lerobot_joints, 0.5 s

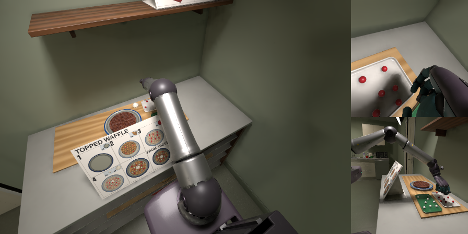R joints 8 69 0 51 -40 50 86, 735 -177 79, -2 5 -100, 34 -94 -5, 16, tips 17 26 106, 17 69 107, 6 43 74, -10 40 65, -22 39 59. Torso joints 746. Base. Camera 11 115 808, 56 -32 -76, -49 -87 0
{"j1.pos": 7.7, "j2.pos": 68.8, "j3.pos": -0.2, "j4.pos": 51.2, "j5.pos": -40.1, "j6.pos": 50.2, "j7.pos": 86.0, "grip.pos": 16, "thumb_x.pos": 17.0, "thumb_y.pos": 25.8, "thumb_z.pos": 106.1, "index_x.pos": 17.0, "index_y.pos": 69.3, "index_z.pos": 107.3, "middle_x.pos": 6.5, "middle_y.pos": 43.5, "middle_z.pos": 73.6, "ring_x.pos": -10.0, "ring_y.pos": 40.3, "ring_z.pos": 65.3, "little_x.pos": -21.6, "little_y.pos": 39.3, "little_z.pos": 58.9, "t1.pos": 745.8, "forward.pos": 0.0, "left.pos": 0.0, "turn_left.pos": 0.0}

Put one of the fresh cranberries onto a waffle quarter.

{"j1.pos": 5.1, "j2.pos": 67.9, "j3.pos": 1.3, "j4.pos": 54.2, "j5.pos": -43.4, "j6.pos": 42.0, "j7.pos": 78.6, "grip.pos": 9, "thumb_x.pos": 17.6, "thumb_y.pos": 29.1, "thumb_z.pos": 105.4, "index_x.pos": 17.4, "index_y.pos": 63.8, "index_z.pos": 107.5, "middle_x.pos": 6.5, "middle_y.pos": 43.4, "middle_z.pos": 73.7, "ring_x.pos": -10.0, "ring_y.pos": 40.3, "ring_z.pos": 65.3, "little_x.pos": -20.7, "little_y.pos": 38.6, "little_z.pos": 59.5, "t1.pos": 745.8, "forward.pos": 0.0, "left.pos": 0.2, "turn_left.pos": 0.0}
